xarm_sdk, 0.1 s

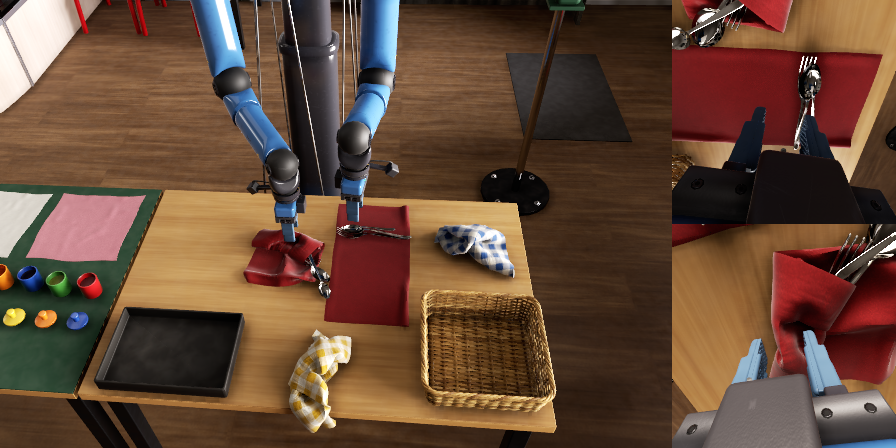R 419 8 48, 0 0 -100, 100 0 0, 42. L 419 178 134, 0 0 -100, -99 13 0, 40. Base. Camera 1457 268 1156, -69 -9 -72, -10 99 -3
right.set_servo_cartesian([418.8, 7.8, 48.2, -180.0, -0.1, 90.1])
right.set_gripper_position(378)
left.set_servo_cartesian([419.1, 177.7, 134.4, 179.9, 0.0, -97.3])
left.set_gripper_position(358)
base.move(0.0, 0.0, 0.0)

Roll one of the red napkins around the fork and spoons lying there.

right.set_servo_cartesian([425.7, 4.9, 70.0, -180.1, -0.1, 90.1])
right.set_gripper_position(414)
left.set_servo_cartesian([441.5, 175.7, 132.3, 179.9, 0.0, -104.8])
left.set_gripper_position(385)
base.move(-0.1, -0.1, 0.0)
